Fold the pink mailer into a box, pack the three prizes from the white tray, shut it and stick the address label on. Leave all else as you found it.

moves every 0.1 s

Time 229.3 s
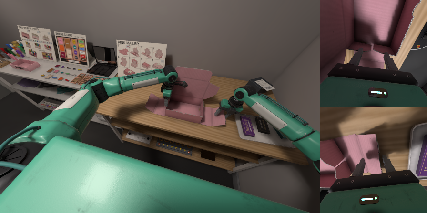C551 R600651352487599504595514473054e642595264 L513641375500600500473500404066e425590345

R489492505
R490488503500500500485
R489488503
R489491502500500500480e498495508
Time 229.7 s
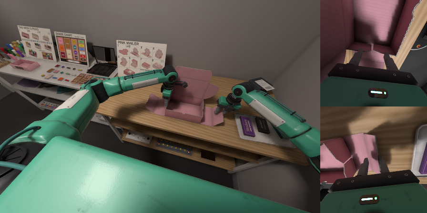C551 R595647354487599504596514474032e641594267 L513641375500600500473500404066e425590345

R492494502
R495496501
hold
hold
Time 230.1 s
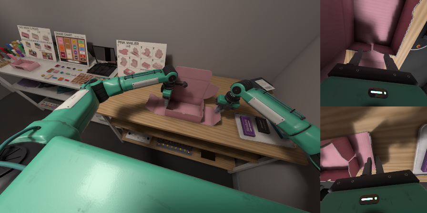C551 R593644354486599504596514474012e641593269 L513640374500600500473500404066e425590345

R499500500500500500488
hold
R499499500
R498489501
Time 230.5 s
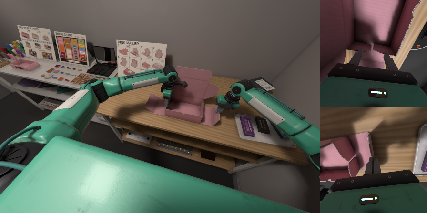C551 R593644354486599504596514474002e641593269 L513640374500600500473500404066e425590345

R495478501
R490470503
R484469504
R477471506
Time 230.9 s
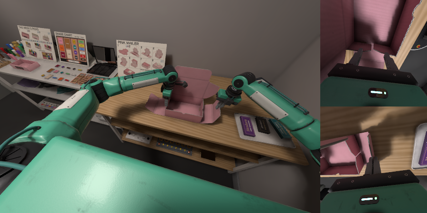C551 R589633356487599504596514474002e640589272 L513640375500600500473500404066e425590345

R471475507
R468482508
R470488508500499501518
R486492504
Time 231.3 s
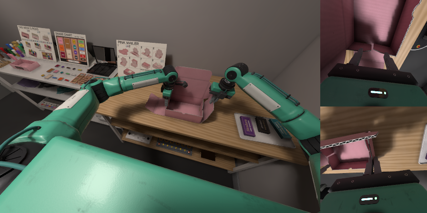C551 R577625359487599504596514474014e635588281 L513640374500600500473500404066e425590345

R506494498501500501500
R528497493505501506500
R542500491510501511500e531503454
R548504490512502514500e532503446
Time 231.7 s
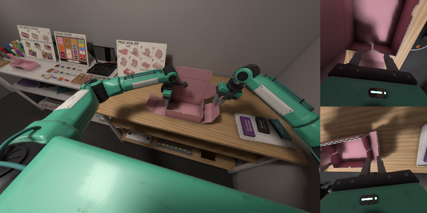C551 R586624356479597512594524475020e642588270 L514641374501600500473500404066e425590345

R545508490512502514500
R537519493511503513500
R525529496511504513506
R503532502511504513500
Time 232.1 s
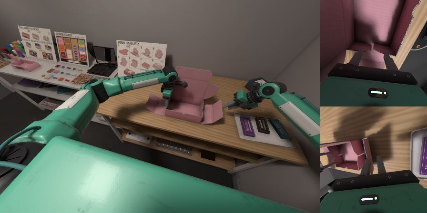C551 R602632354460587529585547477023e650592249 L513641374500600500473500404066e425590346

R484529507512505512521
R472523510511506511500
R466516511511506510522
R459506513510506509500
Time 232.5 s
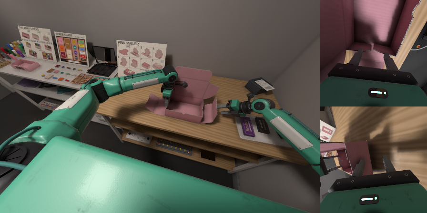C551 R593642357450573547574564480065e647602243 L513641375500600500473500404066e425590346

R455499514509506507515
R459493513506505501500
R466490510503504494488
R472492508500502488500
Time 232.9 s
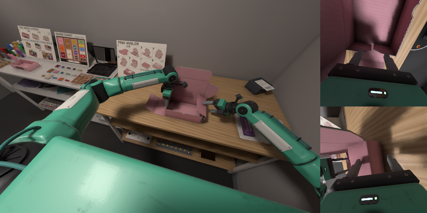C551 R576640363452566558571568481072e642608248 L513641375500600500473500404066e425590346

R476498507497500484490e489498533
R479502506495500482500
R483506504495500482500
R488510502495500482500
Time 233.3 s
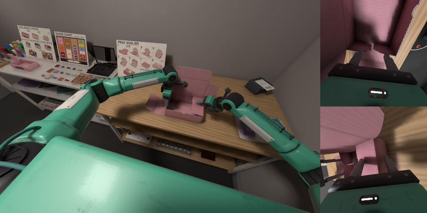C551 R567640365471579554586547477062e637607261 L514640374500600500473500404066e425590346

R494514501495500482500
R498517501495500482500
R501519500494500482496
R503517499495500482500
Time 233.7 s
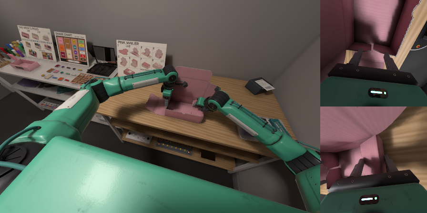C551 R566646366494588548595520475059e631607271 L514640374500600499473500404066e426590346

R506516498495500484485
R509512497496500488500
R509510497498500492490
R510506498499500494480
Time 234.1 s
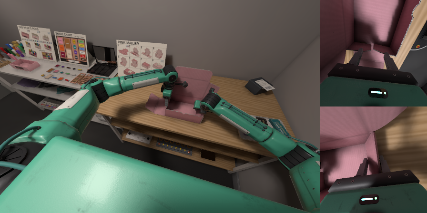C551 R569651365510590543597501474034e628606275 L514640374501600499473499404066e426590345

R509504498499500495500
R507503499499500497490
R505502499499501499484 L498511499
hold
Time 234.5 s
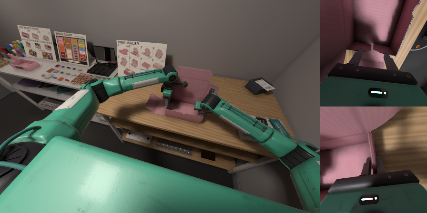C551 R571652364513590543597499474014e629606274 L514640374501600499473500404066e426590346

hold
hold
hold
R500501500499500498496
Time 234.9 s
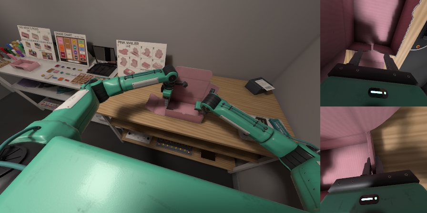C551 R571652364513590543597499474012e629606274 L514640374500600499473499404066e425590345

Re499496504
R500501501
R501504501498500496500
R501508501498499495500 L499510499
